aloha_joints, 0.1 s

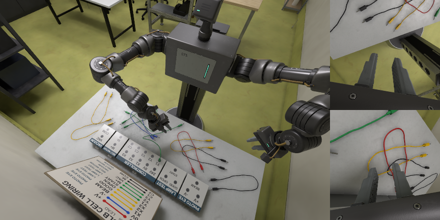R joints 94 21 -108 109 -41 10 -44, 433 0 127, -18 52 -83, -64 58 51, 26. L joints 147 52 -139 110 -78 46 105, 406 397 330, -19 -21 -96, -50 -82 28, 26. Torso joints 736. Base. Camera 787 137 946, -49 -22 -84, -45 89 3
[2.572, 0.908, -2.433, 1.922, -1.363, 0.802, 1.839, 0.24, 1.638, 0.371, -1.891, 1.911, -0.723, 0.176, -0.764, 0.23, 0.736, 0.000, 0.000, 0.000]

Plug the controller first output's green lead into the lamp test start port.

[2.573, 0.908, -2.433, 1.922, -1.363, 0.802, 1.839, 0.24, 1.634, 0.348, -1.933, 1.887, -0.688, 0.274, -1.185, 0.23, 0.736, 0.000, 0.000, 0.000]
